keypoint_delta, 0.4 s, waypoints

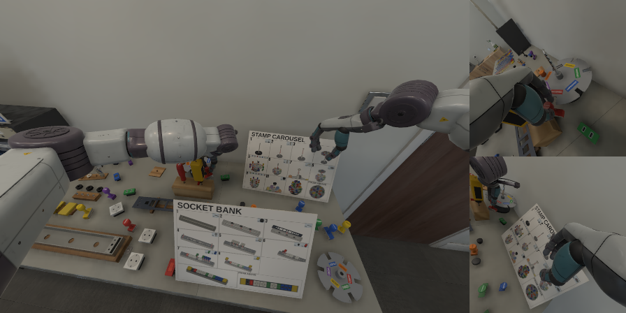R 327 374 442, -1 100 -1, -43 0 90, 35, tips 22 30 153, 34 86 155, 9 86 154. L -135 557 534, -1 100 2, 94 1 -35, 16, tips 21 -39 153, 34 -74 155, 9 -76 154. Base. Head 0 42. Camera 1459, 0 67 74, 100 0 0

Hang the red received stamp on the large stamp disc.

R500500500503500496499500504t500500501i500500500 L492500518480501508507500499t501491497i499505498m500503498 B500500500
